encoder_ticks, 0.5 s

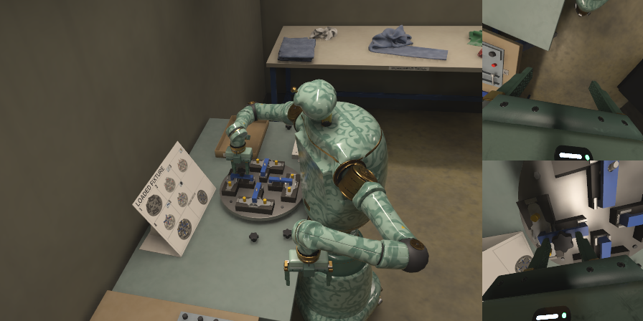R joints 60 61 -52 134 -148 131 137, 362 -261 947, 0 0 -100, -87 49 0, 48. L joints 132 94 -107 121 -133 133 -131, 341 451 1045, 0 0 -100, -94 34 0, 110. Torso joints 302. Base. Camera 656 1178 2126, -16 -78 -61, -96 27 -9
2734,2744,1455,3569,362,3540,3608,48,3552,3123,826,3428,540,3556,560,110,302,0,0,2048

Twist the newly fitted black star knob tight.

2826,2769,1349,3568,433,3461,3124,48,3552,3123,826,3428,540,3556,560,110,302,0,0,2048
